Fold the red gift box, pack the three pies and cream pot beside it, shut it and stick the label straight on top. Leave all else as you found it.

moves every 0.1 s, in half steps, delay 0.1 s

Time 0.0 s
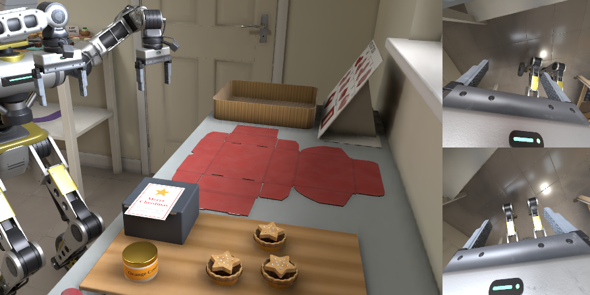C523 R397584511500600500438500422110e345541462 L447593584500600500438500422110e420545650

hold
B505500497
B516500490
B532499480
L503502496 B545499471
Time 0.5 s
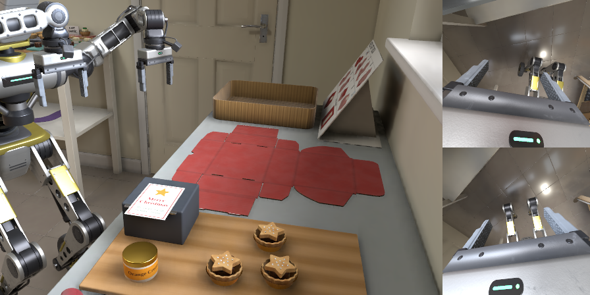C523 R400584505500600500435500424110e347541458 L452593576500600500436500424110e427545643

B554498465
B558498463
B556498465
B547499470
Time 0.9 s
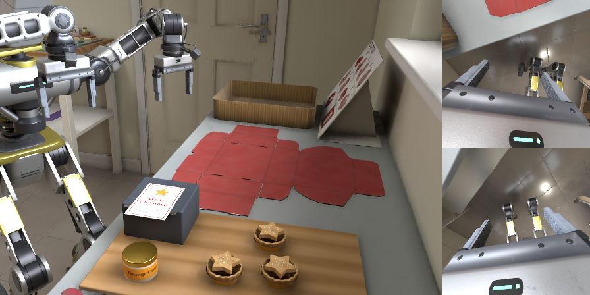C523 R412584482500600500428500431110e354541441 L471593547500600500428500431110e453545617

B535499477
B520500487
B507500498
B502500510
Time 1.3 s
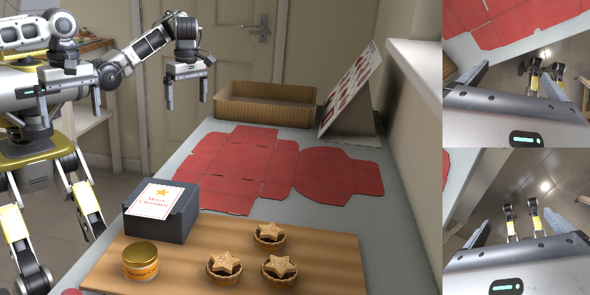C523 R416584472500600500425500434110e356541433 L478593534500600500425500434110e463545604

B506500521
L502500500 B512500533
L502502502 B517501544
R502500502 B520501553
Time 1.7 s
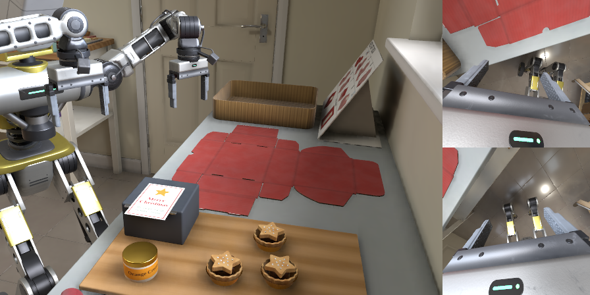C523 R425584474500600500431500428110e369541430 L481593542500600500431500427110e459545611

B523501561
L500500500 B526501568
B528502574
B529502578
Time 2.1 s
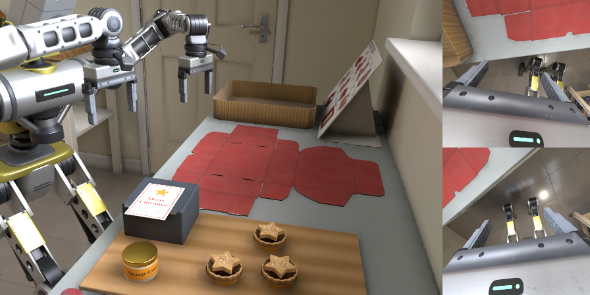C523 R444584481500600500447500415110e398541427 L485593559500600500447500415110e450545622

B529502579
B529502578
B528502576
B527502572
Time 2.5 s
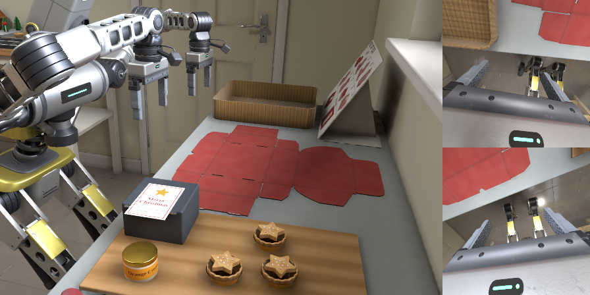C523 R464584494500600500468500405110e431541430 L486593579500600500468500405110e437545632

B525502567
B522502560
B519501551
B515500540
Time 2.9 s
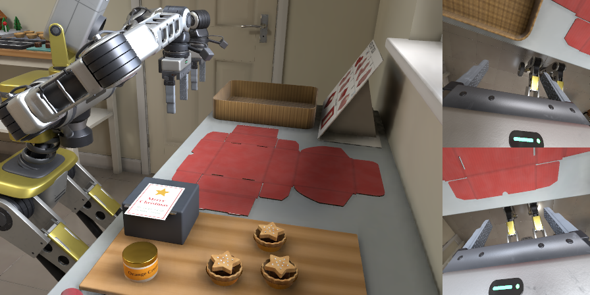C523 R477584507500600500486500401110e457541439 L483593595500600500486500401110e426545638

R500500498 B511500529
B506500518
L500500500
R498500498 L502500498
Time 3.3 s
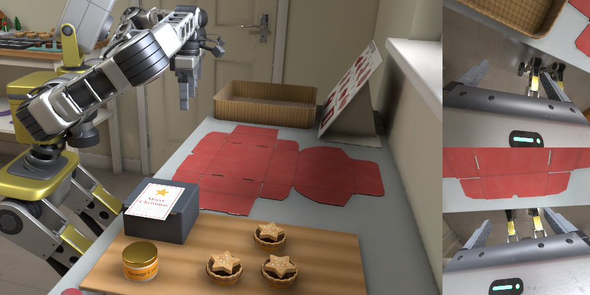C523 R481584511500600500492500400110e465541442 L482593600500600500492500400110e422545639

hold
hold
hold
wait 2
L500500502498498500500
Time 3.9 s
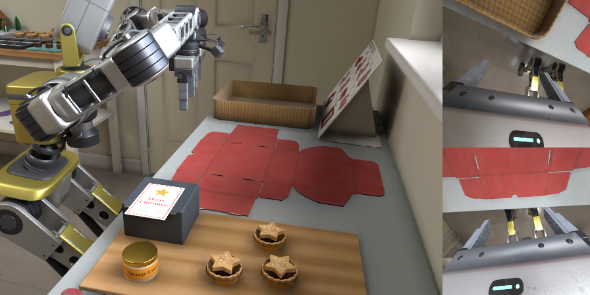C523 R481584511500600500492500400110e464541442 L482593599500600500492500400110e422545639

L499500506
L499500508498496500500e491506505
L497498510496494499500e487506504
L496498512494494497500e485512508
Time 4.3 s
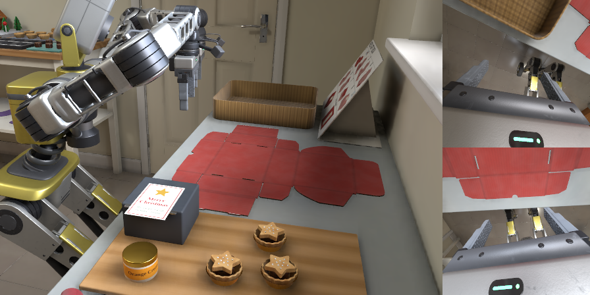C523 R481584511500600500492500400110e464541442 L481593601500600498495498400110e421546640

L496500514494494497500e484516510
L496502514492492499500e484518510
L496502514492490499500e482520510
L494502515490490499500e482526512
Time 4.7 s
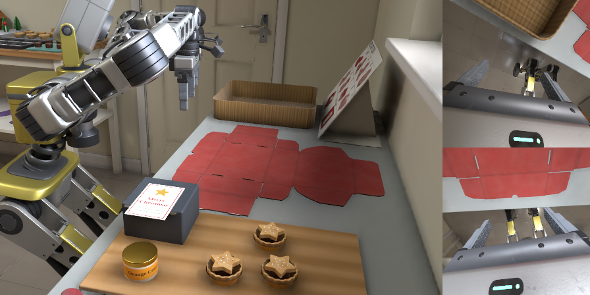C523 R481584511500600500492500400110e464541442 L481593604502600492501492400110e417550642

L494504513488492498500e484530512
L496506512488492498500
L499508508488494498500
L499508506486494500500e492536511
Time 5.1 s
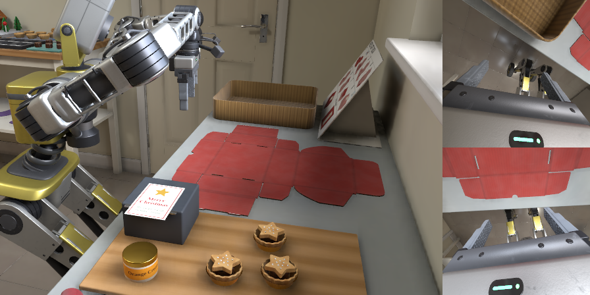C523 R481584511500600500492500400110e464541442 L480594606505599484506483402110e414557645

L500510502486496500500e497538510
L501510496486496500500e501538508
L503510492486498500500e503540508
L506510489486500500500e509540507
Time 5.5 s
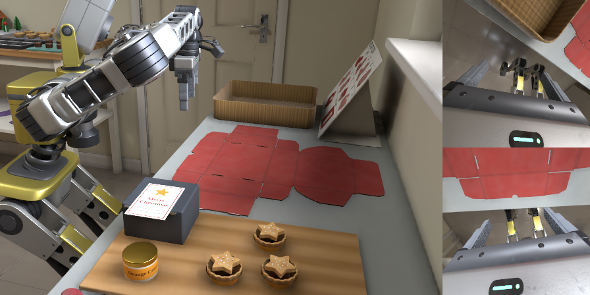C523 R481584511500600500492500400110e464541442 L480596606505596473509472404110e414566647

L508510485488502500500e519540505
L511506481488504500500e524536503
L513504478490506501500e528532502
L514502474492508501500e530526500
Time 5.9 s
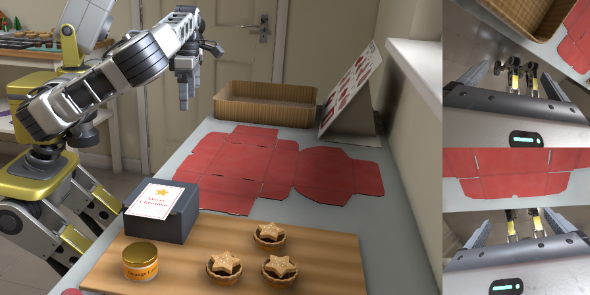C523 R481584511500600500491500400110e464541442 L482598602504593464506464407110e418573648

L514502472492510501500
L515498470494510499500
Re500500502 L515494468498512500500e539510494
L515492470500512500500e539500494
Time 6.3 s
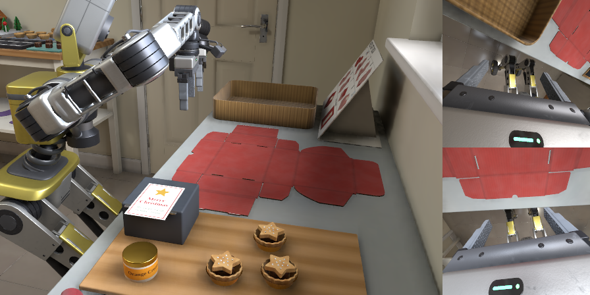C523 R481584511500600500492500400110e464541442 L485598596501592460500460408110e426578647

L515486466502514498500e544494488
Re498498500 L515486466506514499500e542488490
L512486473506512499500e536482487
L511482477508510497500e530476488
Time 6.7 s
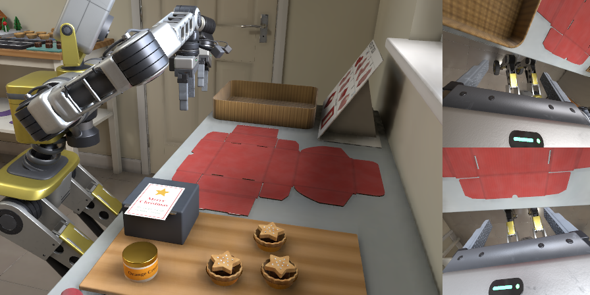C523 R481584511500600500492500400110e464541442 L488595589498593463490463408110e434575645

L511482479510508497500e530476488
L509482483510506497500e526474488
L508482487512506498500e520468489
L507480491513506496500e516464488
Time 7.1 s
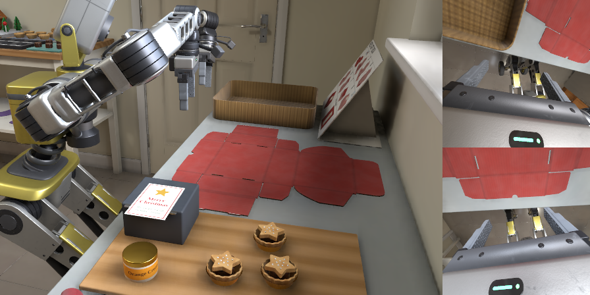C523 R481584511500600500492500400110e464540442 L490591586498596471485471405110e440569642

L507480493513504496500e516470488
L505482497513502496500e512468488
L504482499512500498500e508468489
L502482498512500498500e506466489
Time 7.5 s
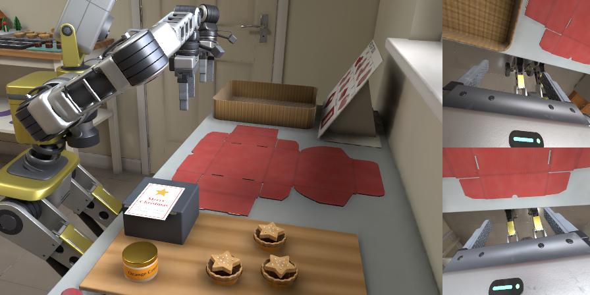C523 R481584511500600500492500400110e464541442 L492587585500598481482481403110e443562640

L502484500512500498500e503470490
L502484502511500496500e501474492
L501486504508498497500e499480494
L501488504508498497500e499482494
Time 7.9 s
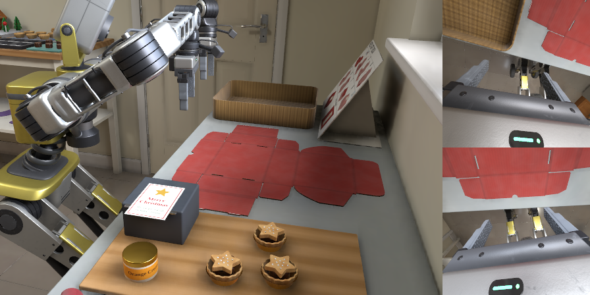C523 R481584511500600500492500400110e464540442 L492584585502599489483489402110e443557638

L501490504507498497500e497484495
L502492502504500499500e499486496
L500494502504500499500
hold
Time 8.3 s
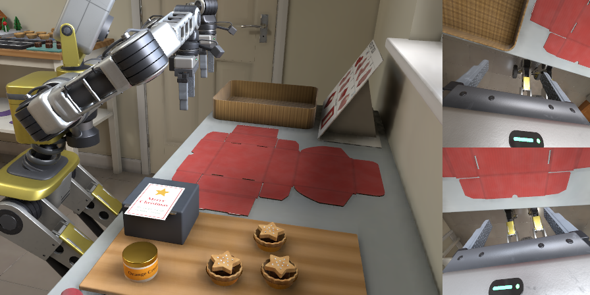C523 R481584511500600500492500400110e464540442 L492582586504600493483494402110e443554637

hold
R503502494500500500460 L505502495500500500460
R523508469500502498460 L527510468498500500460
R545516442500504498460 L550518435498502500460
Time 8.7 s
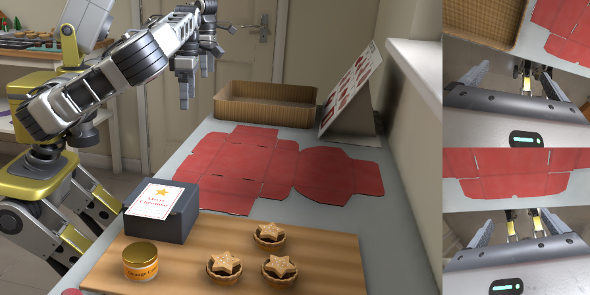C523 R482585509501600500491500400070e464541440 L494582583504600493483493402077e445553635

R557520429502506498460 L561520418498504500460
R557518428503506496460 L563520416498502498460e559470442
R555518429501506494463 L563522418496502497461e558474438
R555518427501506496500 L561522418
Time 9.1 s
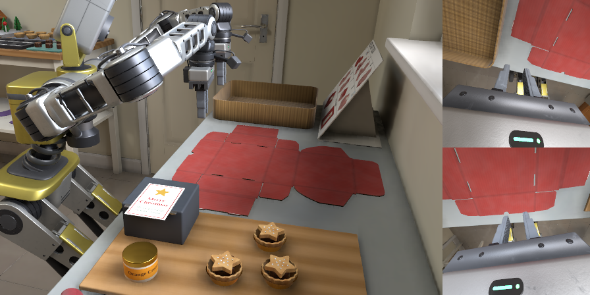C523 R494589493503600501487502401000e462547429 L507587566505600491481492402000e458547623

R557518429501506496500 L561522418496502497500
R557520428501506496500 L563520418496504497500
R555520429501506496500 L563520418
R555518429501506496500 L563522416496502497500
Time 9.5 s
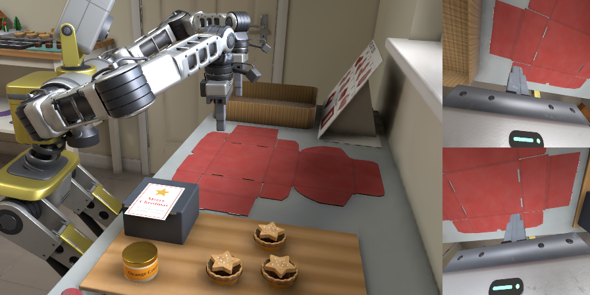C523 R507593478505600502483503402000e460553421 L521591548505599490479491403000e470546607

R557518429501506496500 L561522418496502497500e543506415
R557518429501506496500 L563522418496502497500
R555518427501506496500 L563520418498504498500
R555518429501504496500 L563520418498504498500
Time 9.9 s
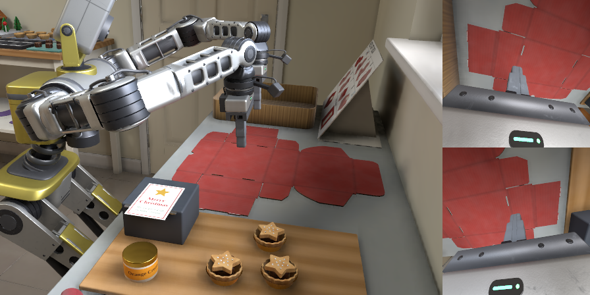C523 R519597463508600503478504402000e459557417 L534596531505599488477489403000e480549587

R552520433501504496500 L558520424
R550520437501506496500e502508498 L555520427496502497500
R540536447 L547538440
R530558464499502496500 L537562453499502496500
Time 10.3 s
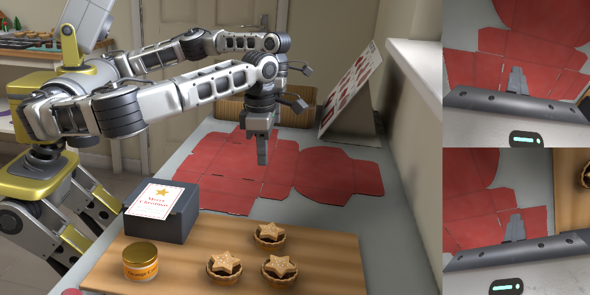C523 R529602449510599503475505403000e459560417 L545602515506599486475488404000e483557564

R517554478498502498500 L524556473
R507524493 L510526489
hold
hold
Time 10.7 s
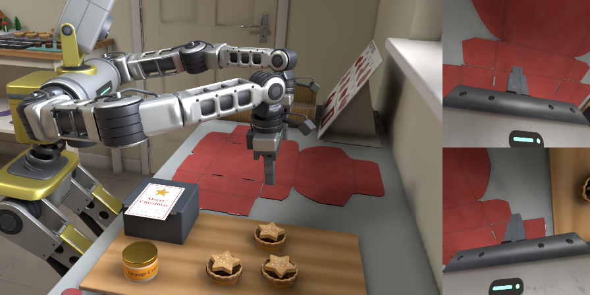C523 R531609447511599502475505403000e460563416 L548609512507599486475488404000e484562558

R500524502 L500510500
R502548502 L500520500
R502556502 L502526500498500502500
R500546502 L502526502
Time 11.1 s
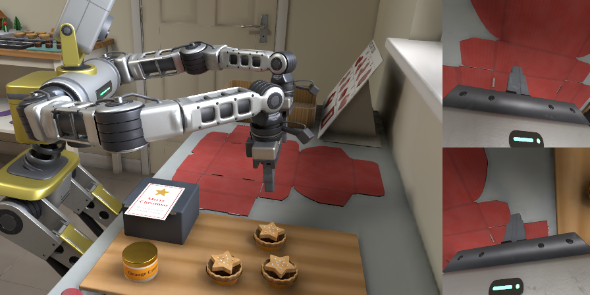C523 R531617447511599502475505403000e460567415 L548613511507599485475487404000e484564559

R500534502 L500524502
R502524502 L500524500
R503512507 L500526500
R502502512 L500526500498500500500
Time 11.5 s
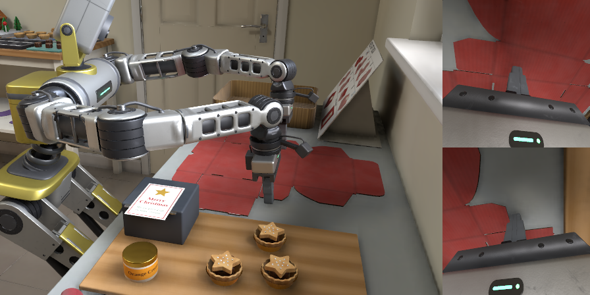C523 R532622447511599502475505403000e460569415 L548618512507599485475487404000e485566561

R503502519 L502528500e504506503
R505502521 L502526500
R506502517 L500516500
R506502517
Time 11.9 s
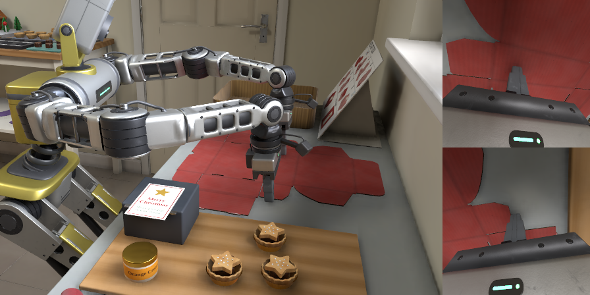C523 R532622449511599501474504404000e462569417 L549621512508598484475486404000e485567562

R504498517
R504494515
R504480517508498499500
R505468521512498498500
